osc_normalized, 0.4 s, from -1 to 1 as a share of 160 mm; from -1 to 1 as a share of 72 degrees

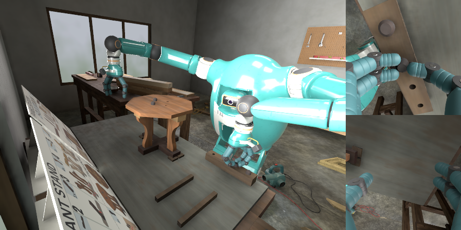R 517 -430 1017, 0 1 -100, 38 -93 -1, 87, tips 0 -53 145, 12 52 146, -12 52 147. L 330 161 851, -1 1 -100, 92 -39 -1, 8, tips 0 13 129, 12 -11 130, -12 -13 131. Base. Camera 872 388 1248, -63 -69 -36, -75 66 5

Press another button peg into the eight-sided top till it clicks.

[0.000, 0.000, 0.000, 0.000, 0.000, 0.000, -0.39, 0.000, 0.000, 0.000, 0.000, 0.000, 0.000, 0.000, 0.000, 0.000, 0.012, -0.006, 0.321, 0.000, 0.000, 0.000, 1.00, 0.000, 0.004, 0.008, 0.000, 0.000, 0.000, 0.000, 0.000, 0.000, 0.000, 0.000, 0.000]
